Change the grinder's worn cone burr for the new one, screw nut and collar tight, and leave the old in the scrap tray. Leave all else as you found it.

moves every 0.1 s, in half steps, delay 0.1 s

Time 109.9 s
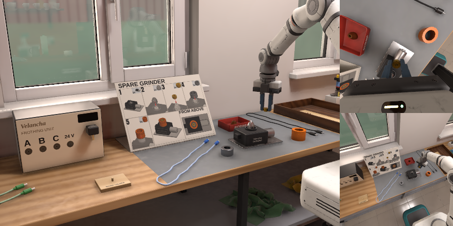C516 R600600607500600500586500449022e623493531

R422498444500482500500
R436508455500484500500
R458512469499490502500
R475508483
R491506493500498500500
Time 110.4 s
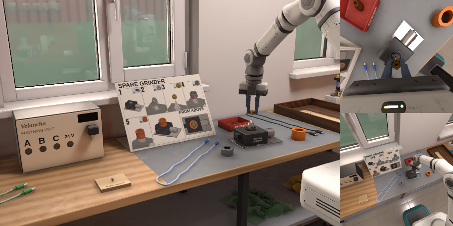C516 R586601597500600500591500459022e616491526

hold
R498500499
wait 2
R500502500
R501506498
R503512500500496500500
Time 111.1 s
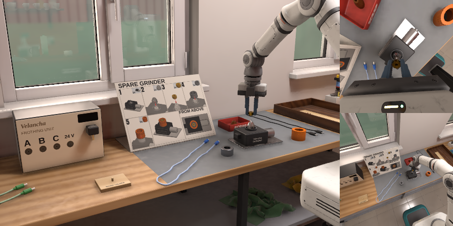C516 R585602597500600500592500460022e615491526

R503516500500490500500
R501518498500476500500
R501518498500460500500
R501514498500444500500
R500512500499436502500
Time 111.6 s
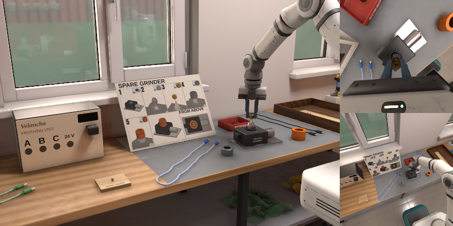C516 R586606596501600500598499480022e615493527

R500510500499442502500
R500506500502454501500
R500504500502472501500
hold
R500500500500496500500
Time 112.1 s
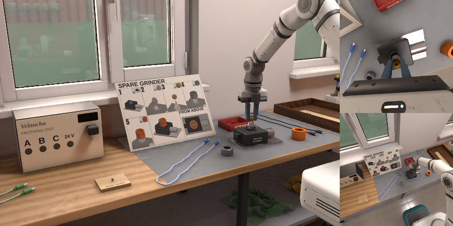C516 R586608596500600500598500518022e615493528

hold
hold
R500500500
hold
R500502500
R500504500
R500506500
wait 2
R500504500500526500500
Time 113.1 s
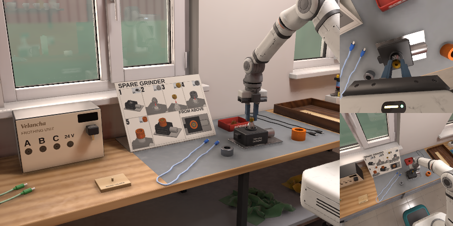C516 R585608596500600500598500520022e615494528

R501502498500556500500
R500502497500584500500
R500502497498600499500
R500502497498610499500
R500502497500614500500
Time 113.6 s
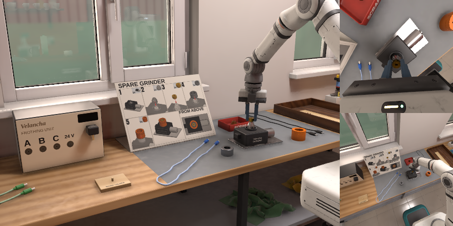C516 R586608596500600500588500452022e615494528

R498502499500614500500
R498502499498614499500
R498502499500612500500
R498502499500612500500
R498502499500612500500
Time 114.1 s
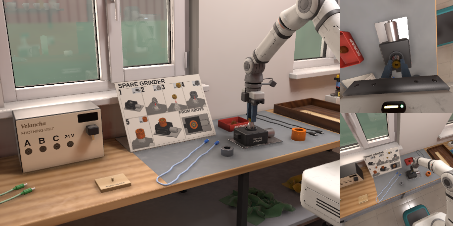C516 R586608596500600500510500401022e615494528

R498502499500614500500
R498502499499614502500
R497502500499614502500
R497502500500612500500
R499502502500612500500
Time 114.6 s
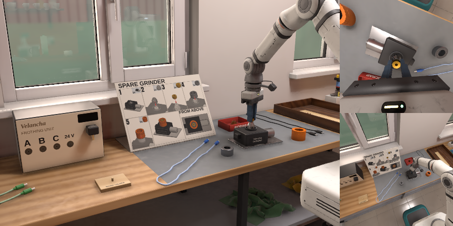C516 R586608596500600500430500429022e615494528

R499500502499612502500
R499500502500614500500
R499500502500614500500
R499500502500614500500
R500500500500612500500
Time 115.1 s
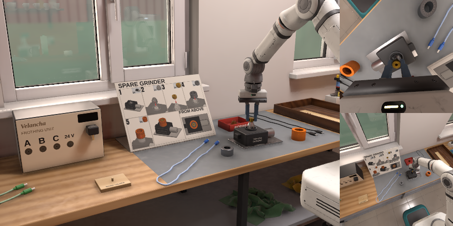C516 R585608596500600500402500518022e615494528

R500500500500612500500
R502500501500612500500
R502500501500612500500
R502500501500612500500
R502500501500612500500
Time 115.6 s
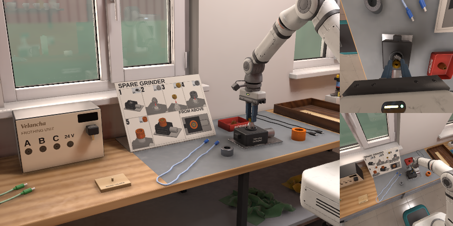C516 R585609596500600500468500595022e615494528

R502500501500612500500
R500500500500612500500
R501500498500614500500
R501500498500610500500
R501500498500590500500
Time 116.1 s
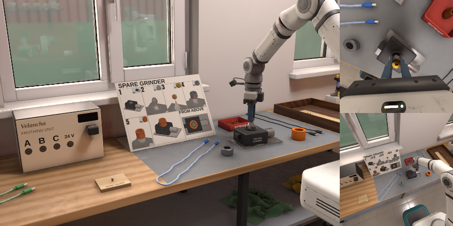C516 R585609596500600500552500585022e615494528

R501500498500566500500
R501500498500538500500
hold
hold
hold
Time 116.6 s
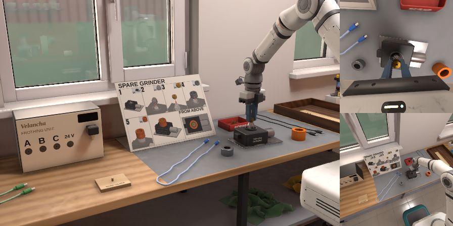C516 R585609596500600500582500558022e615494528

R501500498500500500514
R501500498500500500513
hold
hold
R500500500500484500500
R500500500500460500500
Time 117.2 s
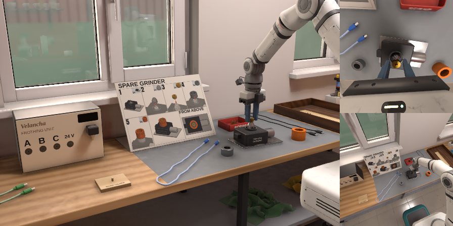C516 R586609596500600500582500558035e615494528

R500500500500430500500
R500498500500406500500
R500498500500392500500
R500500500500386500500
R500500500500384500500
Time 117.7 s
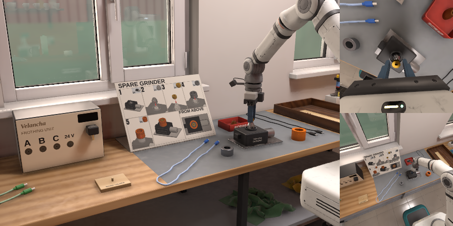C516 R586609596500600500524500597035e615494528

R500500500500384500500
R500498500500386500500
R500500500500386500500
R500500500500386500500
R498500499500386500500
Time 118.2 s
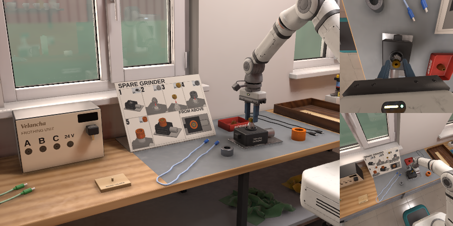C516 R585609596500600500431500573035e615494528

R501498498500386500500
R501498498500384500500
R500500500500384500500
R500500500500386500500
R500500500500386500500
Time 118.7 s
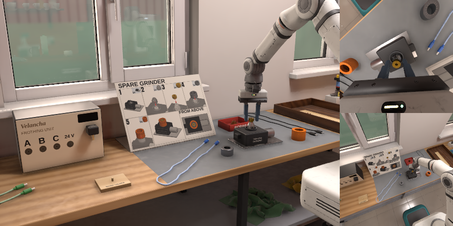C516 R585609596500600500402500482035e615494528

R500500500500386500500
R500500500500384500500
R500500500500384500500
R500498500500386500500
R500498500500386500500
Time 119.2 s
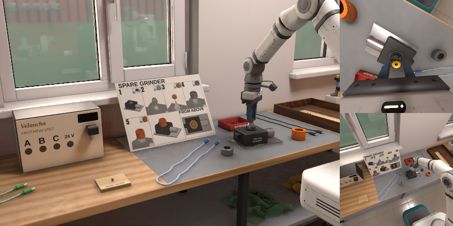C516 R585609596500600500452500412035e615494528

R500500500500386500500
R500500500500386500500
R500500500500386500500
R500500500502384501500
R501500498502396501500
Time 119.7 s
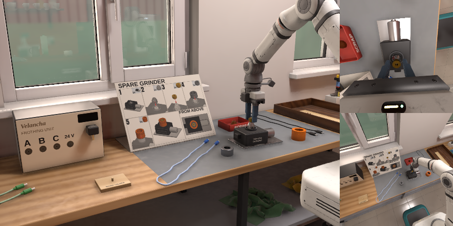C516 R585609596500600500556500417035e615494528

R501498498500418500500
R500498500500448500500
R500500500500476500500
hold
hold
